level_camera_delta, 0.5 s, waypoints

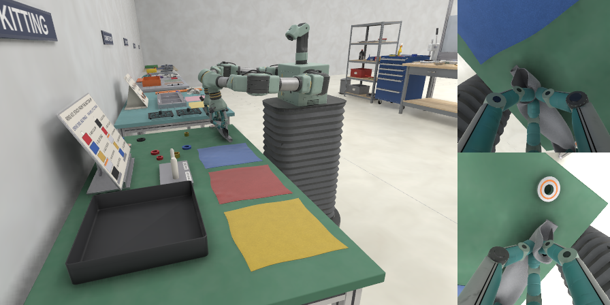R -97 401 1570, 14 99 3, 96 -14 23, 0, tips 0 -6 147, 5 6 148, -9 6 145. L -56 401 1400, 14 99 3, -96 14 -24, 3, tips 0 11 144, 6 -3 143, -10 -6 143. Base. Camera 481, -2 37 93, 100 5 0

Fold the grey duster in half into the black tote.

R475528494503500489510t500518489i478485483m517490488 L475528494503500488497t500489494i485508490m511507493 B500500500
